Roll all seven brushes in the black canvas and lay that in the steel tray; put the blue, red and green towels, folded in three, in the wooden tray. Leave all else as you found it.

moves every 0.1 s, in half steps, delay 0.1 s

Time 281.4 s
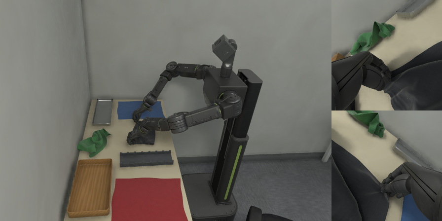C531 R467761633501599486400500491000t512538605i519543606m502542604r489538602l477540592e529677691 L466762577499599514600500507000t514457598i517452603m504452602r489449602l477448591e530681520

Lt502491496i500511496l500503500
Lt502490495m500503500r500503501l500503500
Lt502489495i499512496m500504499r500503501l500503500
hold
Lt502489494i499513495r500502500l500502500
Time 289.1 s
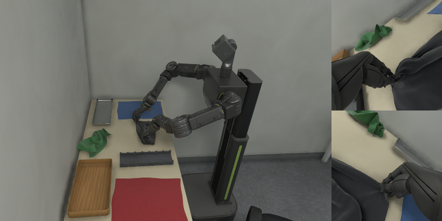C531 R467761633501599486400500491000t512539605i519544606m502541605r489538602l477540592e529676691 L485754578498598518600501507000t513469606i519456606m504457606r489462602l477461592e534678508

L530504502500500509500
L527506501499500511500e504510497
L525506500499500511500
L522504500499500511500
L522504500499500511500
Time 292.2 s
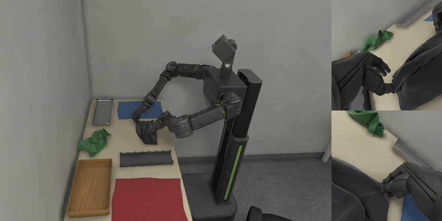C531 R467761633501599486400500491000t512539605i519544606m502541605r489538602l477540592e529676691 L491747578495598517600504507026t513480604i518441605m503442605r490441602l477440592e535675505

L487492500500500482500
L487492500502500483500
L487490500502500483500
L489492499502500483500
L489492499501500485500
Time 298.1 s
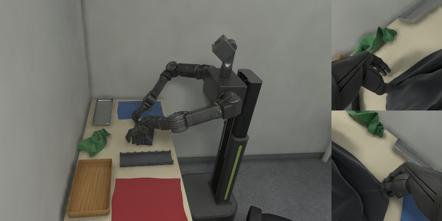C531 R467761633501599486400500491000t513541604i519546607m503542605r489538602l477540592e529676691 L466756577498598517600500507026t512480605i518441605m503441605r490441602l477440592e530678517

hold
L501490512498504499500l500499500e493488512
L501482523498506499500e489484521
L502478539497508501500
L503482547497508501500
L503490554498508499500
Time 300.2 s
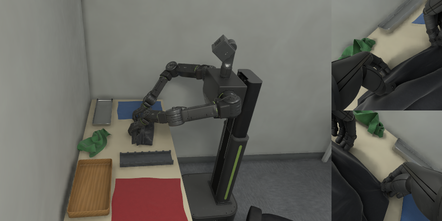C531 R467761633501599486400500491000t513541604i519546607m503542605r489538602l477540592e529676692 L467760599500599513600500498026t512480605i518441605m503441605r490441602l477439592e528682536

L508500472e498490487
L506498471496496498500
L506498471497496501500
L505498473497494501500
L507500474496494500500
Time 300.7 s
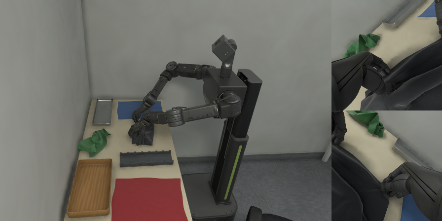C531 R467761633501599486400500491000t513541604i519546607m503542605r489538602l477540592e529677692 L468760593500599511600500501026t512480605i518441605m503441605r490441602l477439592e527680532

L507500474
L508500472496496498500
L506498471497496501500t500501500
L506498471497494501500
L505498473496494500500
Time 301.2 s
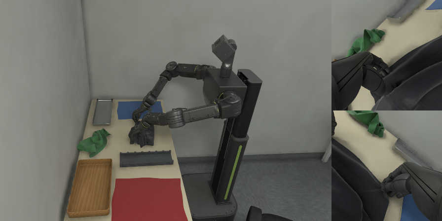C531 R467761633501599486400500491000t513541604i519546607m503542605r489538602l477540592e529677692 L469760587500600508600500505026t513480605i518441605m503441605r490441602l477439592e528679528

L507498474
L506498476496496500500
L504500484
L502500492
L502500496
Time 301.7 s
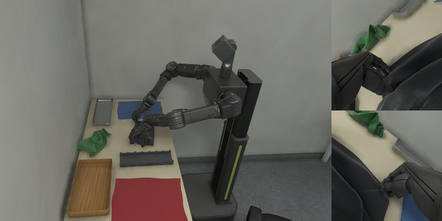C531 R467761633501599486400500491000t513541604i519546607m503542605r489538602l477540592e529677692 L470760582499600505600500508027t513481605i518441605m503441605r490441602l477439592e528679525

hold
hold
L499502497
L497504496
L497508496
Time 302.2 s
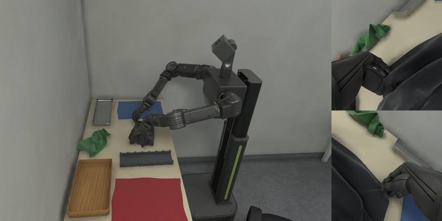C531 R467761633501599486400500491000t513541604i519546607m503542605r489538602l477540592e529677692 L470761582499600505600500509027t513481605i518441605m503441605r490441602l477439592e528679525

L498508495
hold
hold
hold
Lt499497500i500503500m500502501r500503500l500503500
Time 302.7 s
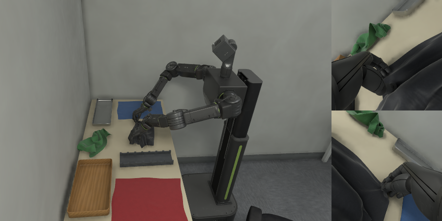C531 R467761633501599486400500491000t513541604i519546607m503542605r489538602l477540592e529677691 L469761581499600505600500509027t513481605i518441605m503442605r490441602l477439592e528680525

Lt499495500i500505500m500504501r500505500l500505500
Li500505500r500506500
Lt500495500i500505500m500504500r500506500l500505500
Lt500495500i500505500m500505500r500506500l500506500
Lt500495500i500505500r500506500l500506500
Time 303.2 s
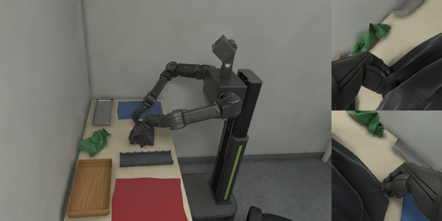C531 R467761633501599486400500491000t513541604i519546607m503542605r489538602l477540592e529677691 L469761581499600505600500509017t513477605i518447605m503447605r490448602l477445592e528680525

Lt500494500i500506500m500504500r500506500l500506500
L501506498t500494500i500506500m500504501r500506500l500506500
Lt499494500i500506500m500504501r500506500l500506500
Lt499493499i500506499m500505500r500506499l500506500
Lt499493499i500507498m500505500r500506499l501506500
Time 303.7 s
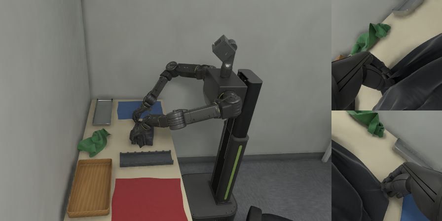C531 R467761633501599486400500491000t513541604i519546607m503542605r489538602l477540592e529677691 L469761581499600505600500509003t513471605i518455606m504455605r490457603l476455592e528680525

Lt500493499m500505500
Lt500498499m500505500r500502500
Lt500492498i499503499m500501499
Lt501481493i499509497m500503498
Lt503472488i498514494m500505497
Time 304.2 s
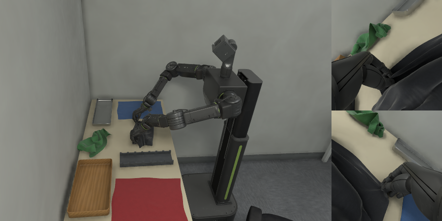C531 R467761633501599486400500491000t513541604i519546607m503542605r489538602l477540592e529677691 L469761581499600505600500509000t513469605i518457606m503459605r490462602l477460592e528680525

Lt503471486i498516493m501507497
Lt503471486
Li497517492m501507496
hold
hold
R499494497 L502496496e499492502
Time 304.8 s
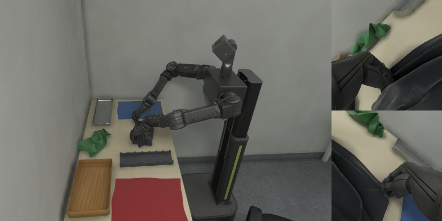C531 R467761633501599486400500491000t513541604i519546607m503542605r489538602l477540592e529677691 L469761581499600505600500509000t513467605i518456606m504459605r490462602l477460592e528680525

R499486497 L502486496e499486497
R496478498t504529484i497479490m501493496 L500478496e498482495
R498474499t502521491i498483494m501495498 L502472496e497482492
R498470499t501515494i498486495m501497499 L505468496503500499500e497480489
R499470497501500498500 L505468496504500497500
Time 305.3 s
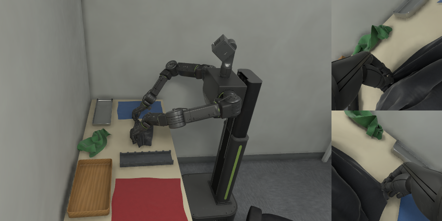C531 R466758633501599486400500491000t512542604i516547607m503542605r489538602l477540592e529675692 L469758581499600505600500508000t513466605i519456606m504459605r490462602l477460592e528677524

R498468499500500496500 L503466495506500497500
R498468499501500494500 L505468496507500495500
R499466497501500494500 L505466494510500494500
R499466497501500494500 L505466494510500494500
R499466497501500494500 L505468496510500494500
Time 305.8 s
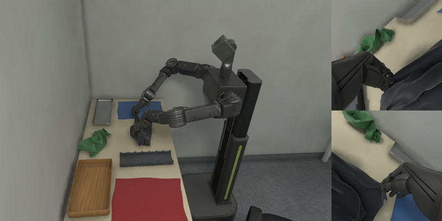C531 R465751633505599487400504491000t514541604i520547607m503542606r489538602l477540592e529670693 L469751580503599511600496509000t513466605i519456606m503459605r490462602l477460592e528672520

R500472500 L505472496507500495500
R500480500 L504480497
R502490501499500497500i497486495
L504496497
R503498499
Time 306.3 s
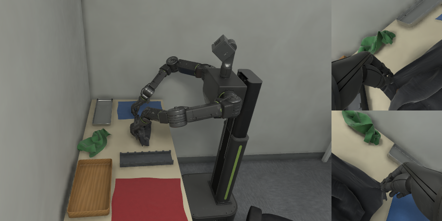C531 R465747633508599487401507491000t514541604i519547607m503542606r489538602l477540592e528667693 L470746580506599514599493508000t513466605i519456606m503459605r490462602l477460592e529670517

hold
hold
hold
R507488499 L510488498501498498500
R511476501501500498500 L514478498502498496500
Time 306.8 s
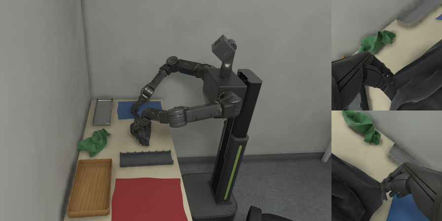C531 R465747633509599487401507491000t514541604i519547607m503542606r489538602l477540592e528667693 L470746580506599514599493508000t513466605i519456606m503459605r490462602l477460592e529670517

R515466501502500496500e503476506 L519468499503500495500
R518464500501500494500 L521466500503500495500
R518464500501500494500t501519492i497484494m500495497 L522466500505500494500e502474488
R518464500501500494500t502522490i497483493m501494497 L521466500505500494500
R518464500501500494500t503525487i497481492m501494496 L521466500
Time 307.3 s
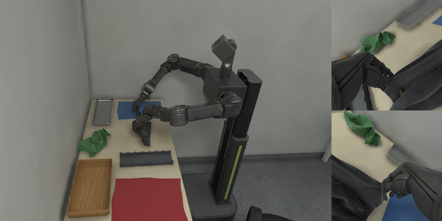C531 R468740634512598487401511492000t513541604i518547607m503542605r489538602l477540592e530663695 L474740580509598517599489509000t513466605i519456606m503459605r490462602l477460592e529666514

R516468499501498494500t504528485i498479491m501493496 L519470499503500495500
R512478499t503530483i496477490m501491495 L514478498
Rt501523489i496481493m501494497
R503496499t500514494i497486495m500496498
hold
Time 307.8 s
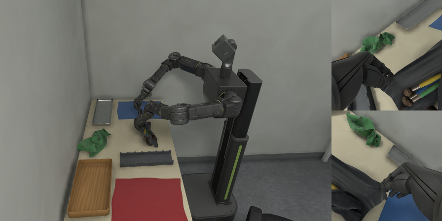C531 R471735634515598488401514491000t514542604i519547607m504542605r489538602l477540592e531660697 L477735581512597519599486509000t513466605i519456606m503459605r490462602l477460592e530662512

hold
Rt501515494
hold
hold
hold
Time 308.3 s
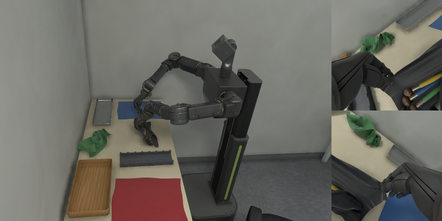C531 R471735634515598488401514491000t514542604i519547607m503542605r489538602l477540592e531660697 L477735581512597519599486509000t513466605i519456606m503459605r490462602l477460592e530662512

L501500498
R492502498501502503500 L493504496498500504500
R482508495499502506500 L482508495497500505500
R473512495500500509500 L476510494498500508500
R471512494499500511500t501517493i497485495 L471512494497500510500
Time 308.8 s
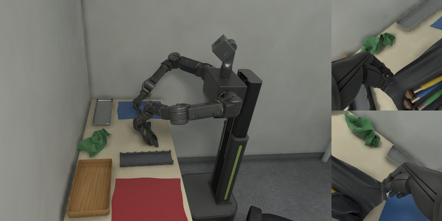C531 R468736634513598487401512491000t514542604i519547607m503542605r489538602l477540592e531661696 L474736580510598518599488509000t513466605i519456606m503459605r490462602l477460592e530663513

R469512495499500511500t501515494 L471512494497500510500
R471512496499500511500t502518492i498484494m501496498 L471512494497500510500
R471512494499500511500t503521490i499482493m501495498 L471512494497500510500
R471512494499500511500t503524488i498480492m501494497 L471514494496500512500
R471514494499500511500t503527485i498478490m501493496 L470514493496500512500
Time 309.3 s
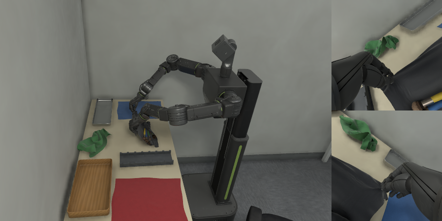C531 R461739632506599486401504491000t513542604i517548607m503542605r489538602l477540592e528663693 L467739579503599516599495509000t513466605i519456606m503459605r490462602l477460592e529666515

R471516496502500510500t504530483i498476490m501492496e483510477 L471514494497500510500
R471518494502500510500t504531482i497476489 L471516494497500510500e497510519
R471518496500500509500t503528484i497478490m501493496 L473518495497500510500
R473518495499500511500t503524488i497480492m501495497 L473518495497500510500
R475518496499500511500t503526486i497478491 L473518495499500511500
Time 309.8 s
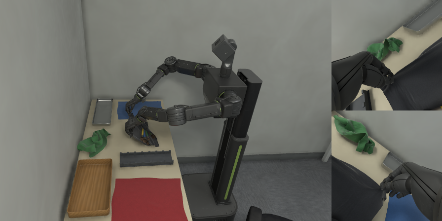C531 R454743631499599486400498491000t514543604i519548607m503540604r489538602l477540592e525666689 L460743578496599513600503509000t513466605i519456606m503459605r490462602l477460592e528669519

R476520494499500511500t504529483i497477489m501494496 L474520493499500511500
R473520495500500509500t503528484i496478490m502495497 L474520493497500510500
R473520495500500509500t503523488i497480492m502497498 L476520494497500510500
R473520495500500509500t503526486i497478491m501496498 L476520494498500508500
R475520496499502511500t503528484i496476490m500494497 L475520496498500508500
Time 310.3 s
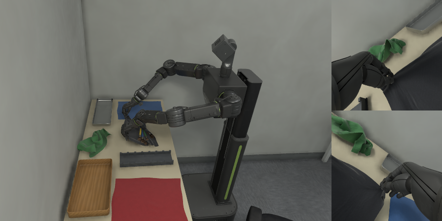C531 R447748630492599485401491491000t514543604i520548607m504540604r489538602l477540592e523671685 L453748577489599511599510508000t513466605i519456606m504459605r490462602l477460592e528673523

R475520496499502511500t504530482i496476489m501494497 L475520496497498510500
R478520495500500509500t504530482 L476522494497498510500
R480522496500500509500 L480522494498500508500
R488524496t502527485i496478490m500495497 L488524496499500506500
R496524498t501519491i496482493m500497498 L496524498497500505500
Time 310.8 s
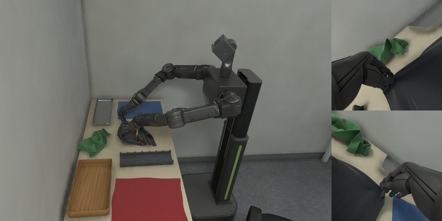C531 R441753630486598485402484491000t515543604i520547607m504540604r489538602l477540592e522677681 L447753576484598509598516509000t513466605i519456606m504459605r490462602l477460592e528679528

R504524500501500503500t500514494i497485495m500498499 L503524499
R507522499 L507522499
R509522500 L510520498
R507518499 L510518498
R507512499 L507512499498500499500
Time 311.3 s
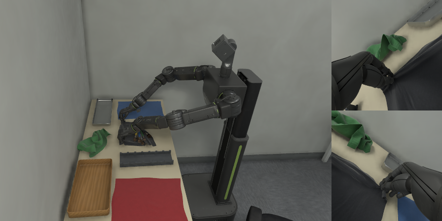C531 R442759630484598485402483491000t515543604i521547607m504540604r489538602l477540592e522681680 L448759577482598508598517508000t513466605i519456606m504459605r490462602l477460592e529683530

R504504500
hold
L504498497
Le497496505
hold
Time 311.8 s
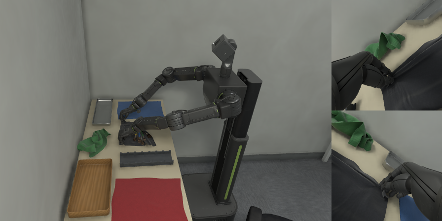C531 R442760630484598485402483491000t515543604i521547607m504540604r489538602l477540592e523683679 L448760577483598507598517508000t513466605i519456606m504459605r490462602l477460592e529684531

hold
hold
R503492499 L504492497
R503488499 L504486497
R503488499
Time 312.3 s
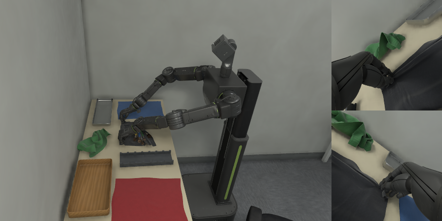C531 R442760630484598485402483491000t515543604i521547607m504540604r489538602l477540592e523683680 L448760577482598507598517508000t513466605i519456606m504459605r490462602l477460592e529683531

hold
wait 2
Rt499514494 Li497517492
Rt499506497i496490496m500503500r499505500l499504501 Lt502481491i498511495m500501498r499495501l498496500
Rt498491501i497500499m500511501r500509500l498510501 Lt500498498i499498499m500491500r499488501l498489500
Rt499485501i498507499m500513501r500516500l499519501 Lt499511500i499488500m500487500r499481501l499482501
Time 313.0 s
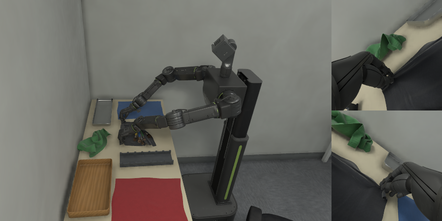C531 R442759630484598485402483491000t515542604i520547607m504540604r489541602l476542592e523682680 L448759577482598507598517508000t513465604i519455606m503458604r489459602l476458592e529683531

Rt498479500i499510498m500515501r500511500l501515500 Lt500514501i499486500m500486501r500487500l500487500
Ri499512499m500510500r500509500l502508499 Lt500513501i499489500r501492499
Rt499492499i499506499m500505500r500505500 L503498499t500506500i500497499l501497499
Rt500498500 Lt500501500m500499500
Ri500499500
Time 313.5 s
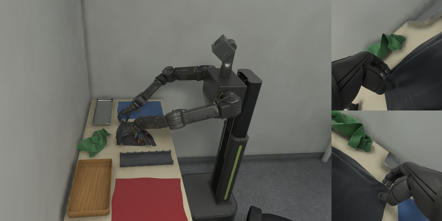C531 R442759630484598485402483491023t513522604i518557605m504557605r489556602l477558592e523682680 L448759577482598507598517508023t513478605i518443605m503443605r489443602l476442592e529683531

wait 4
R502496496
hold
hold
hold
R504484497e496486500 L503484499
R504470497e495476504 L503468499
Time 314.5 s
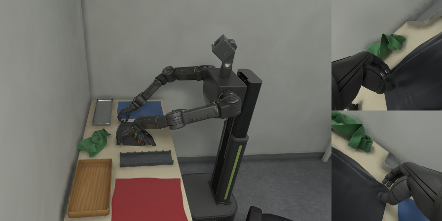C531 R442758630484598485402483491022t513522604i518557606m504557605r489557602l477558592e523682680 L448759577482598507598517508022t513478605i518443605m503443605r489443602l477441592e529683531

R504456500e495468509 L504454497
R506448501 L509448496
R513448505500500496500 L528446490504500497500
R523452508497500492500 L550448486508500493500
R529460513498500487500 L574456480513500489500e510458426
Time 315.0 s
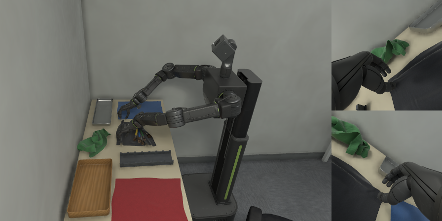C531 R443750630484598485402483491022t513522604i518557606m504557605r489557602l477558592e523675683 L450750576483598508598517508022t513478605i518443605m503443605r489443602l477441592e528676526

R536468517498500486500 L587462476514502487500e517460421
R540472519499500484500 L595466473515502485500e526466416
R540476519499500484500 L598468472516502483500e532474417
R543480518498498483500 L600474473516500483500e533474425
R545484517499498481500 L600480473516500482500
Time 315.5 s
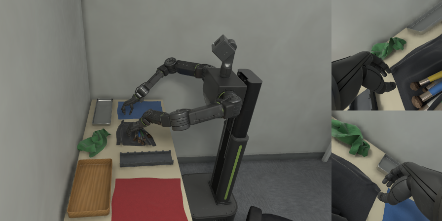C531 R450743634495599484401493492022t513522604i518557606m504557605r489557602l477558592e526667689 L468741572491598518599507509022t513478605i518443605m503443605r489443602l477441592e532668507

R548490516498500478500 L602488474515500481500
R549496514498500478500 L602492474514500478500
R550500513498500478500e511482513 L601500476512500477500e536492449
R550504513498500478500 L593504479511500479500e536494453
R540504510498500483500 L576506484508500481500e527494467
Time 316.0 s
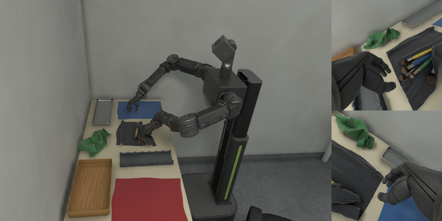C531 R461741638510598482401508491022t513522604i518557606m504557605r489557602l477558592e529663695 L490738567505596528599492509022t513478605i518443605m503443605r489443602l477441592e541665493

R530504507498500486500 L557504487506500485500
R519502503 L533502493
hold
hold
L503500499
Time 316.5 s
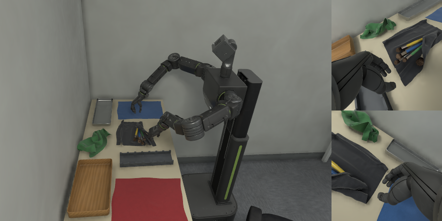C531 R467742639519596481402518491022t513522604i518557606m504557605r489557602l477558592e531662696 L501739565514594532598483509022t513478605i518443605m503443605r489443602l477441592e545665487

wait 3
R503500495501496503500 L501502503499500502500
R504502488500490504500 L500506504496498503500
R505504478499480506500 L498510508494494503500
R506504471498474508500 L497514510492492503500
R506506467497468510500 L496516512491490504500
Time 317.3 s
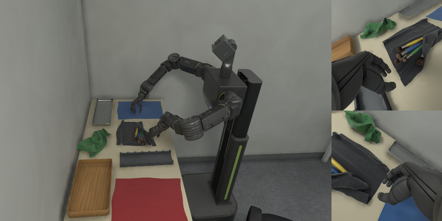C531 R467742638518597482402515486022t513522604i518557606m504557605r489557602l477558592e531662696 L501740565513594531598484510022t513478605i518443605m503443605r489443602l477441592e544666489

R507506465497466510500 L495516513489490503500
R508506463497466510500 L494516515488490505500
R508506463497466510500 L494518515488490505500
R510508464496466512500 L495518513488490505500
R510508464496466512500 L495518513489490503500
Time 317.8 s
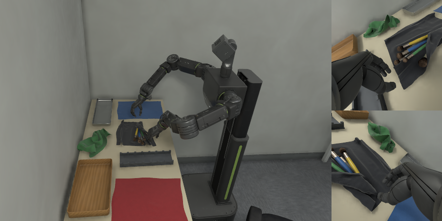C531 R468744630515598484408508461022t513522604i518557606m504557605r489557602l477558592e529664694 L499744568508597524597488519022t513478605i518443605m503443605r489443602l477441592e539669495

R510508464497466510500 L497518514489490503500
R508506463497466510500 L494516515488490505500
R509506462497466510500 L494516515488490505500
R508508463497466510500 L495518513488490505500e480512542
R508508463497466510500 L497518514491490504500e479504543
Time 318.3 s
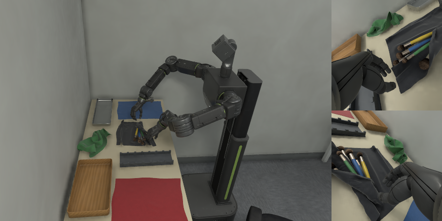C531 R469746622512598486421500438022t513522604i518557606m504557605r489557602l477558592e527666691 L498748571503599515596493527022t513478605i518443605m503443605r489443602l477441592e535673503

R508506463496466512500 L495518513490490506500e479504548
R510508464496466512500 L494520515488490505500e479500548
R509514466497468510500 L495524513489490503500e482508552
R509526471497476505500 L496532512492492503500e488512541
R507536479498486504500 L498542508
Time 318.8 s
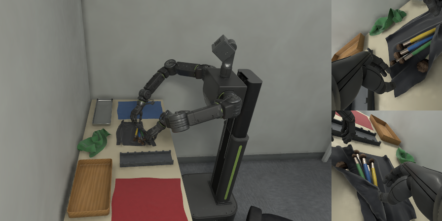C531 R470748615508599486440493420022t513522604i518557606m504557605r489557602l477558592e525672688 L496753574499600507594498535022t513478605i518443605m503443605r489443602l477441592e530674513

R506538485 L500542504
R505534491 L501536503
R503520495 L500522500
L503510499
hold
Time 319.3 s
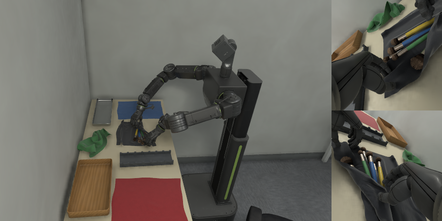C531 R471756611507599485445492417022t513522604i518557606m504557605r489557602l477558592e525679685 L495761576499600505593499537022t513478605i518443605m503443605r489443602l477441592e530679518

hold
hold
hold
R503500499t500503500i500495500m500497500r500496500l500496500 Lt500495500i500503501m500503501r500504500l500504500
R503502499t500504500i500494500m500496500r500495500l500495500 Lt500494500m500504501r500505500l500505500
Rt500504500i500494499m500496500r500495500l500495500 Lt500494500i500505500m500504500r500505500l500506500
